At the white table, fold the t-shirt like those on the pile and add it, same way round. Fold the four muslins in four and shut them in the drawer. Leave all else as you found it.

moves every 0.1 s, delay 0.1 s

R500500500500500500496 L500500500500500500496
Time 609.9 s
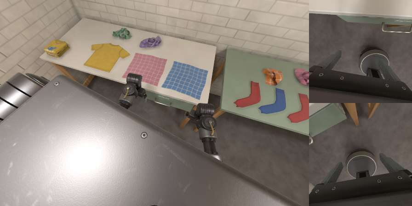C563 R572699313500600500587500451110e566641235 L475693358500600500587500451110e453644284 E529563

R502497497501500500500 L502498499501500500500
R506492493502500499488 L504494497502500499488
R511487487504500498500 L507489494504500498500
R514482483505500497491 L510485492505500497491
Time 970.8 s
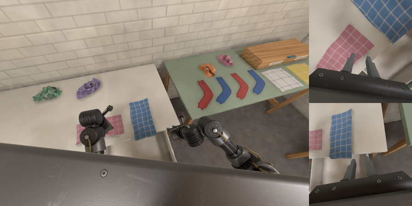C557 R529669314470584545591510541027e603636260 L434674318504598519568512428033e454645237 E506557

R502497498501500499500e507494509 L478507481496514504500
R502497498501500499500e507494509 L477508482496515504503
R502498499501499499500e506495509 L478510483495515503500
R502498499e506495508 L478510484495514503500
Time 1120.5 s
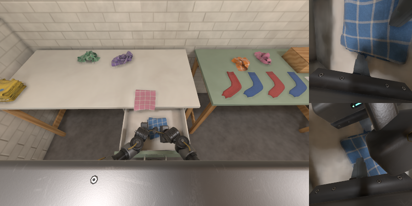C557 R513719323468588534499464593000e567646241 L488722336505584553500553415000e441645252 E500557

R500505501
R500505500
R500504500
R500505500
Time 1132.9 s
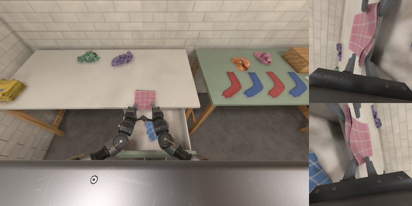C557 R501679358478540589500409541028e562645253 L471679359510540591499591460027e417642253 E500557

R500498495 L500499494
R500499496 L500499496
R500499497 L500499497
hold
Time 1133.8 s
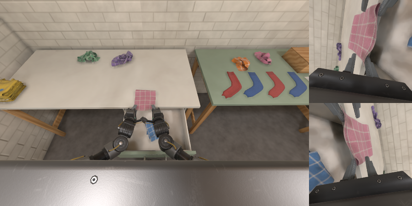C557 R502679357477540589499409541018e563645251 L471679357510540591501591459027e418643252 E500557

R500504502500500500494 L500504502500500500485
R500504501 L499504501
R500503500500500500494 L499503500500500500496
R500503499500500500494 L500503499
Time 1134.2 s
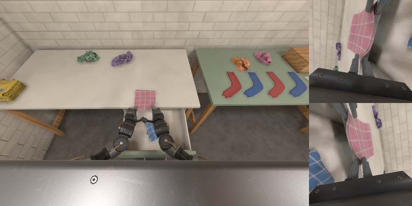C557 R502681357477540589499409541006e563645252 L471681357510540591501591460006e418643252 E500557

R500503498500500500495 L501503498500500500495
R500503498 L500503498
R500503499 L500503499
R500502499
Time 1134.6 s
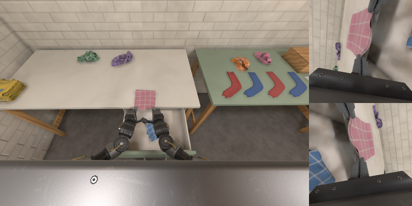C557 R502682357477540589499409541002e562645252 L471682357510540591501591460002e418643252 E500557

hold
hold
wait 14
R500496501 L500496500
R500492502 L500492501499501500500
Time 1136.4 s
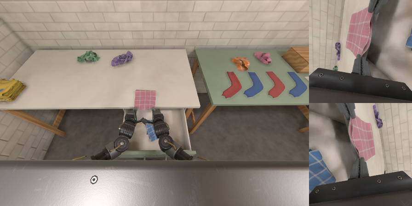C557 R502682356477540589499409541002e563645251 L471682357510540591501591459002e418643252 E500557

R500487503499500500500 L500487502
R500483503 L500483503499501500500
R500480504499501500500 L500480504
R501478504 L500479504499501500500
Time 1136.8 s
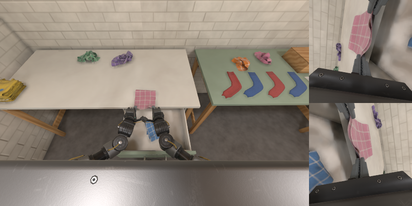C557 R502678357477541588499409542002e563645252 L471677357511541590500591458002e416642253 E500557

R500477504 L500478503
R501478503500500501500 L500478503
R501478503 L501478503
R501478504 L501478504501500500500
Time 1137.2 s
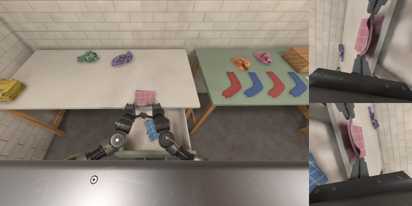C557 R502669359478541588500409542002e563645253 L471668359512542590500590457002e415641254 E500557

R500478504501500500500 L501478504
R500477503 L501478504
R501478503 L501477503
R501478503 L500477503501500500500
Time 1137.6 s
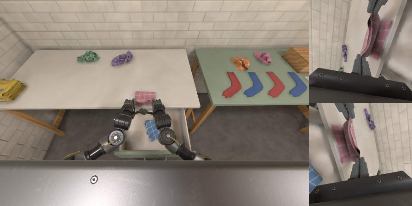C557 R502659360477540589500409542002e563645254 L471659360512542590500591458002e415641256 E500557

R501477503 L500477503
R501477503501500500500 L501478502
R500478502 L501478502
R500478501 L501477501
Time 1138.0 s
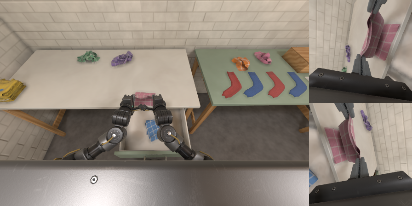C557 R503650362477540589500409541002e561644257 L472650361512541590500591459002e415641259 E500557

R500476500501500500500 L501476500501501499500e501498508
R501475499 L501475500e500498508
R501473499501500500500 L501474499502501500500e503499508
R501472499502500500500 L501472498502501500500e507500507
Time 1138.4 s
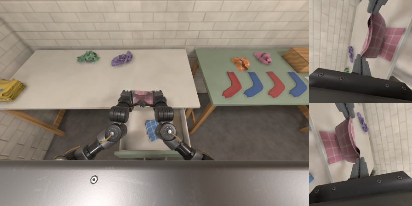C557 R503639362477539589500408540002e558643259 L472638362513540591500592460002e417640263 E500557

R501471498 L502472497
R502472496501500500500 L502471497501501499500
R502473496501500500500 L502473497502501499500
R502475496502500500500e492497508 L502475496
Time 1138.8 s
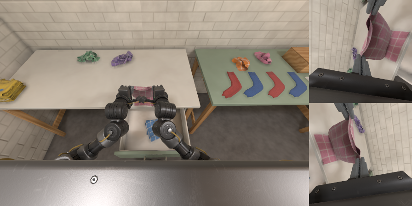C557 R503628361477538590500408539002e554642261 L473628360515538591500592461002e420641265 E500557

R503479495e500497513 L503480495501501500500
R504484494501500500500e504497514 L504484495501501500500
R505490494501499500500e503499507 L505490494501501499500
R506495492e502502497 L506495491501502499500
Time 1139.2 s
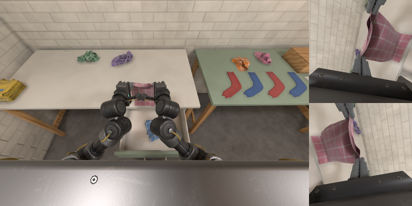C557 R505619358476535590500407536002e553641266 L474619358517536592500593463002e431642265 E500557

R511498487500500500500 L510498487500502499500
R514499483 L514499483499502499500
R516501483499500500500 L516501482499502499500
R516502484498500500500e495504479 L516502484499502500500
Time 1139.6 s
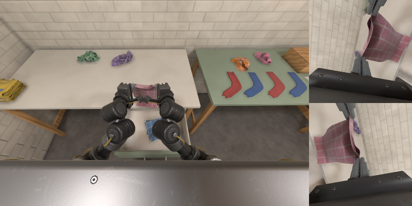C557 R510618353476535590500407537002e554642260 L479618353520536591500593463002e441644259 E500557

R512507486498500500500e497504475 L513508487498502500500
R509514488498500500500e509505478 L510514488497502499500
R508519489498500500500 L508518489498502499500
R509521489498499501500 L509521489498502499500
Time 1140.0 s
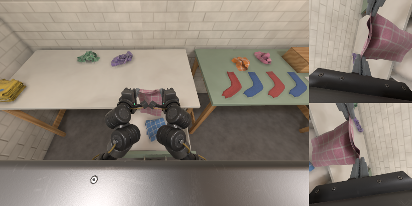C557 R515622347475538589500408539002e557645252 L484622347523539589500592460002e442645254 E500557

R509520488498499501500 L509520488498502499500
R509519487497499501500 L508518487497502499500
R507516485497499501500 L507516485497502499500
R506515484497498501500 L506515483498502499500
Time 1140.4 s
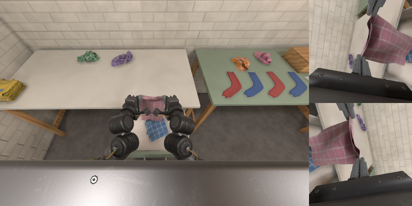C557 R518630342474541587501410543002e569646247 L487630342526542587500590457002e435646249 E500557

R505514482498498500500 L506514482498502499500e488500488
R506513481498498500500 L506513480497502499500
R505511479497498501500 L505511480497502499500
R504509479497498501500 L504510479497502499500
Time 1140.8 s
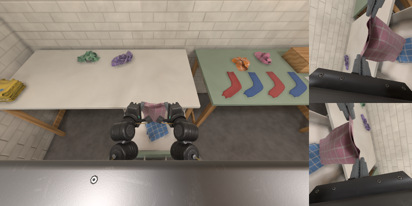C557 R520635335472543586500411545002e577646242 L489635335528544585500589455002e432646244 E500557

R503507479498498501500 L503507479498502499500
R503505479498498501500 L503505478498502499500
R503503479498498501500 L503503479498502499500
R502503478498498501500 L503502479498502499500
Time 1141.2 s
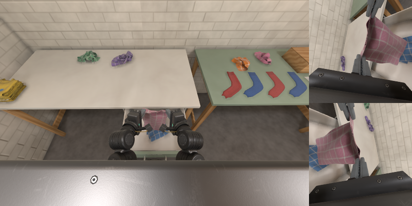C557 R522639325468546583500413549002e583645233 L491639325532546583500587451002e431646234 E500557

R502502478499498501500 L502501478499502499500
R501501478499498502500e512496484 L501501478499502499500
R501501479499498502500e511496486 L501501479499502499500
R501501481499498501500e508496485 L500501480499502499500e491497486
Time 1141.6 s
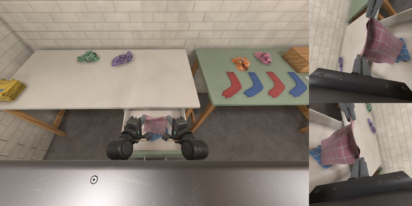C557 R522639317465547581500413550002e586644227 L492639317534547581500586450002e430645227 E500557

R500501484499498501500e506496486 L500501484499502499500e491497489
R499500488e504497490 L500500488499501499500e494497492
R500500494e502498495 L500500494499501499500e498499495
L500500498e499499498
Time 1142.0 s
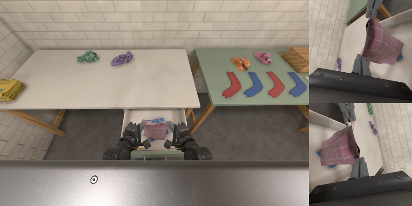C557 R523639310463547580500414551002e589642221 L492639310537548580500586448002e427644222 E500557

hold
R500500500
hold
hold
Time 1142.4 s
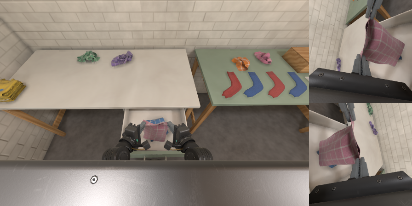C557 R523640310463547580500414551002e589642220 L492639310538548579500586448002e427643221 E500557

hold
hold
hold
hold
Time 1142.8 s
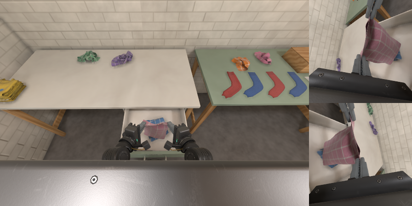C557 R523640310463547580500414551002e589642220 L492639310538548579500586448002e427643221 E500557

hold
hold
hold
hold
